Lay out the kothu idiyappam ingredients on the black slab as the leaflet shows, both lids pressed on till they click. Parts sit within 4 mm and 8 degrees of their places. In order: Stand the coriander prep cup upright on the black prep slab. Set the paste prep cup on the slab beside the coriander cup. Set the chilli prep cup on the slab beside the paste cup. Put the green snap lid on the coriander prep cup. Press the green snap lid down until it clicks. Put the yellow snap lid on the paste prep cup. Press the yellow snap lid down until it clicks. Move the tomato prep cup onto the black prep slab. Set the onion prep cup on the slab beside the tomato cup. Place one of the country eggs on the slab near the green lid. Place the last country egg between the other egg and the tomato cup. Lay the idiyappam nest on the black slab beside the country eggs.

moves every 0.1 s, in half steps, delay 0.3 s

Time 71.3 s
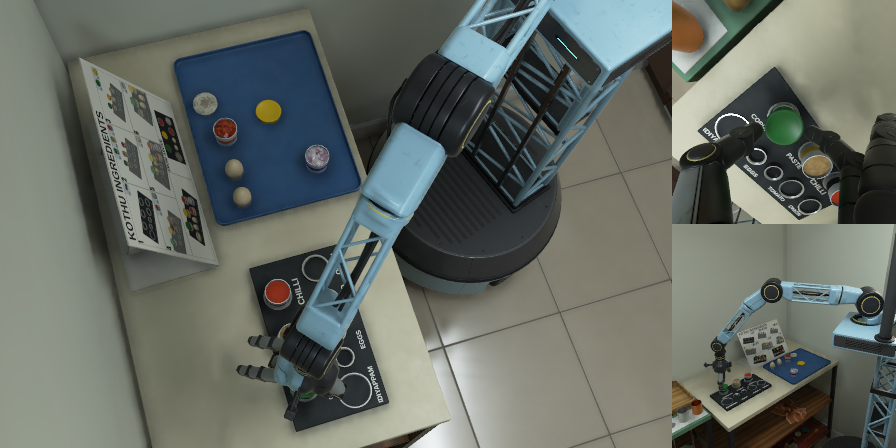C569 R508902324499600497408500539052t500461676i530620661m500537678r470624657e552751395

Rt500503500m500497500r500501499
Rt500510498i500497502m500487497r500499501
Rt500501500i500501499m500498500r500501499
Rt500499501i500502499m500504502
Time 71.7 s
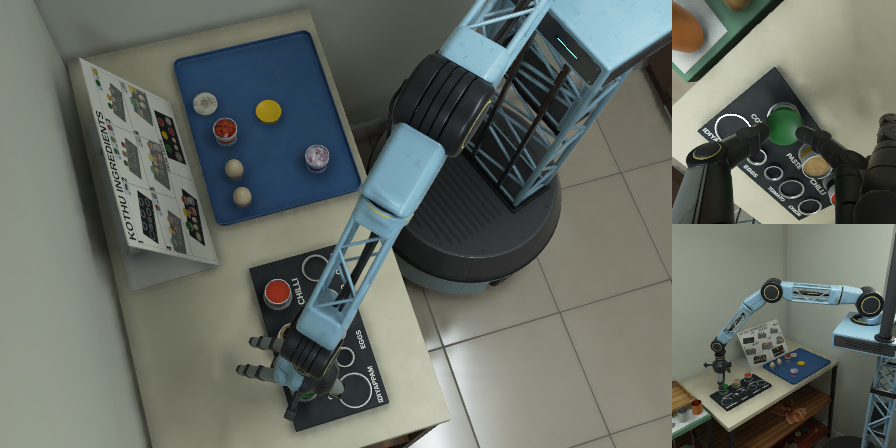C569 R508902324499600497408500539034t500469675i530622659m500527676r470623658e552751395

R500502500t500495502
hold
Rm500502500
R499502502t500499500
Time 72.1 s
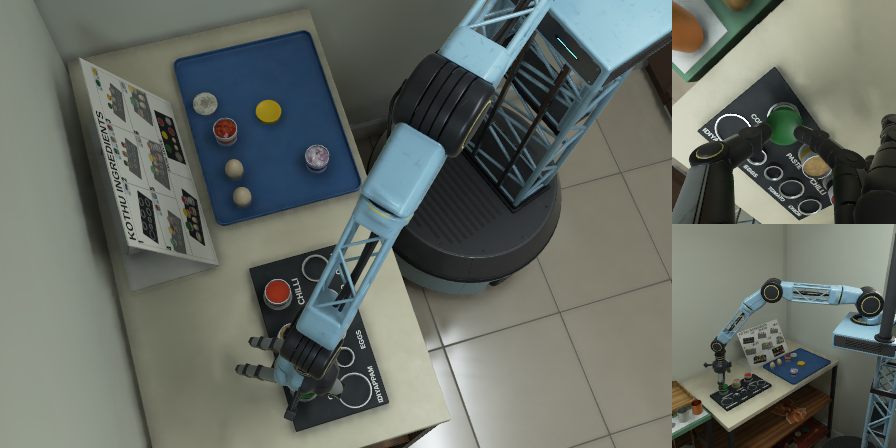C569 R508902324499600497408500539031t500471675i530624657m500526677r470623659e552751395

Rm500501500
R500506500
R500512500
R502518501m500502501
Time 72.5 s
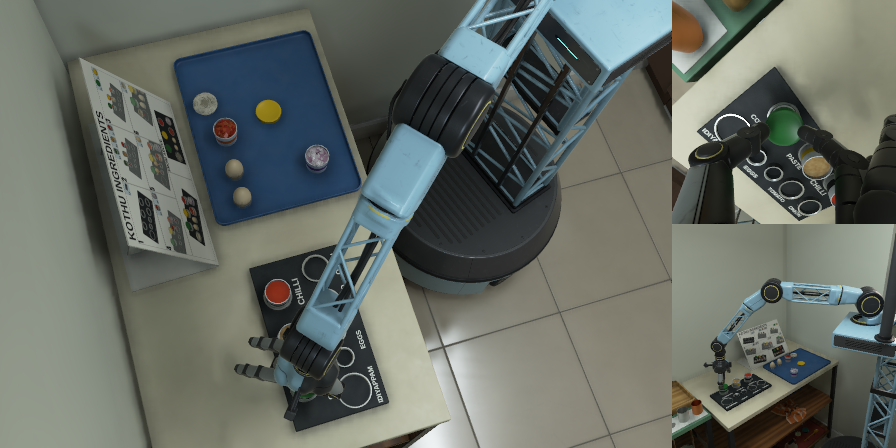C569 R508902324498600497408500539037t500469676i530625657m500529678r470623659e552751395

R502524501501500498500
R502526501
R504526502m500503503
Rt500501500m500504503
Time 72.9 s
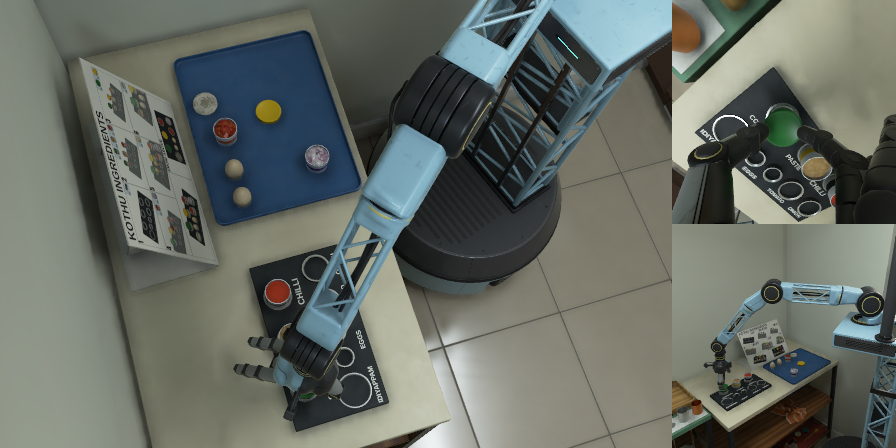C569 R507903324498600497408499539036t500468676i530625657m500528676r470623659e552752395

Rt500504499i500498502m500498501r500501499
Rt500508498i500494505m500492499r500497503
R504522502t500506499m500494500r500498502
R504514502t500497500i500498501m500503502r500500499
R504506502t500487501i500504497m500513503r500503497
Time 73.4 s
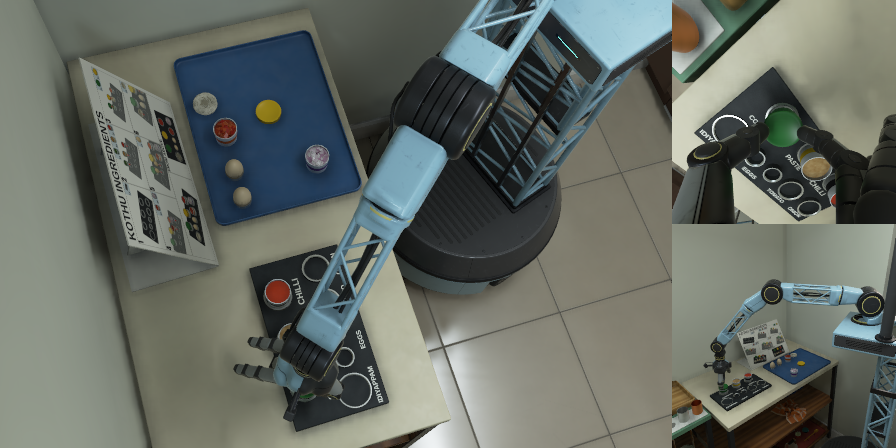C569 R507903324498600498408499539036t500468676i530624657m500528676r470623659e553753394

R504500502t500483501i500505495m500517502r500504496
R504496502t500482501m500519502r500505496
Rt500490500m500515501
Rt500496500m500505500r500505496
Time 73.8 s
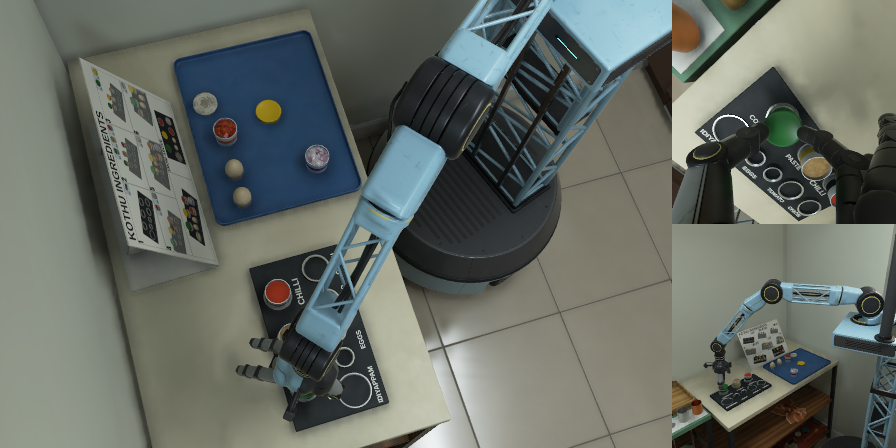C569 R507903324498600498408499539042t500465675i530622659m500531677r470619662e553752395

Ri500501500m500499500
R500502500t500501500r500501499
R500506500r500501499
R500510500
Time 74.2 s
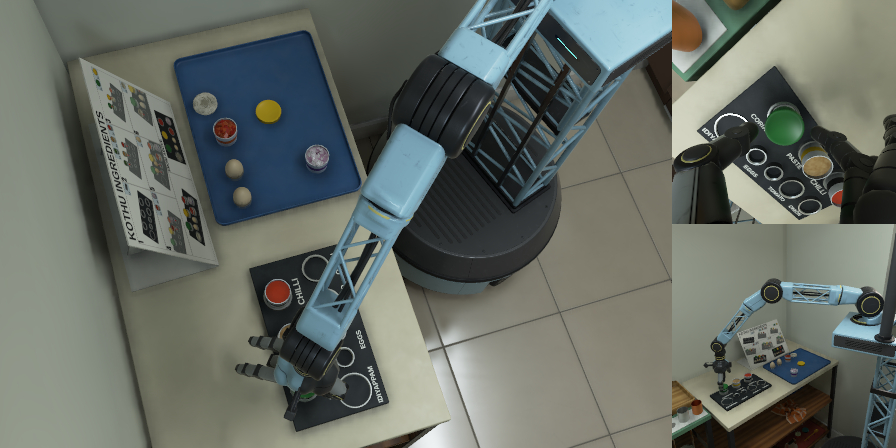C569 R508902324499600498408500539071t500453676i530624657m500547678r470624657e552752395

R500512500
R500512500
R500510500
R500508500
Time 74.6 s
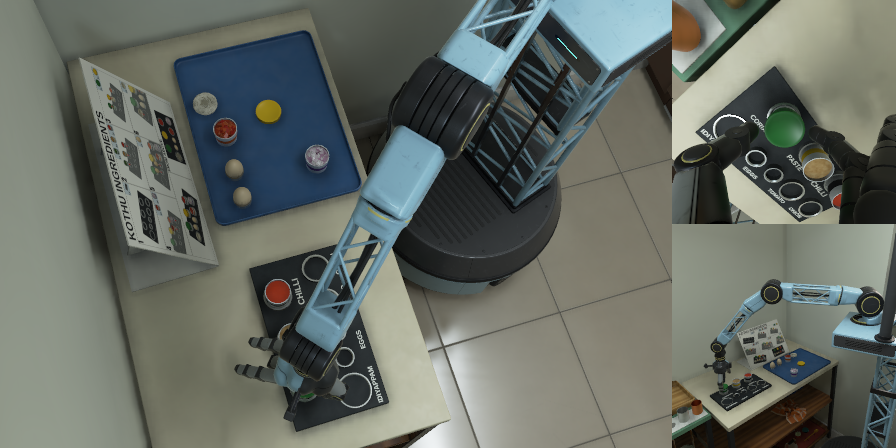C569 R508904324499600498408500539068t500453676i530625657m500545678r470623658e552753395

hold
hold
hold
Rt500504500m500496500
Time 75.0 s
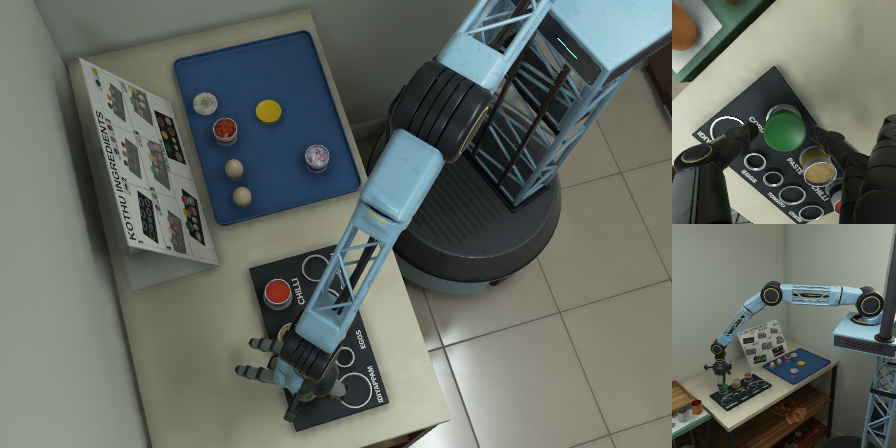C569 R508906324499600498408500539068t500453676i530625657m500545678r470623658e552755395

Rt500505500m500495500
Rt500505500m500495500
Rt500505500m500495500
Rt500503499i500499501m500496499r500501499
Rt500506499i500496504m500491498r500497502
Rt500506499i500491508m500491498r500492506
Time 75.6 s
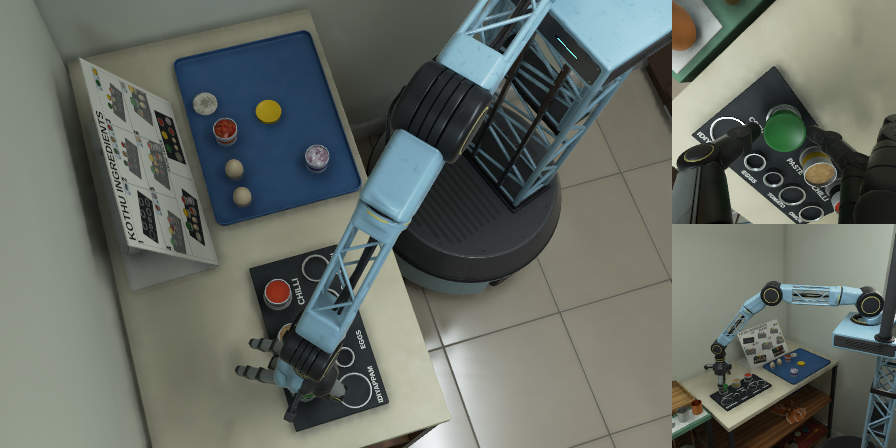C569 R508906324499600498408500539060t500457676i530625657m500540678r470623658e552755395

Rt500506499i500491508m500491499r500491507
R499496502t500506499i500492506r500493505
R499488502i500491506m500491499r500497502
R500486500i500494504
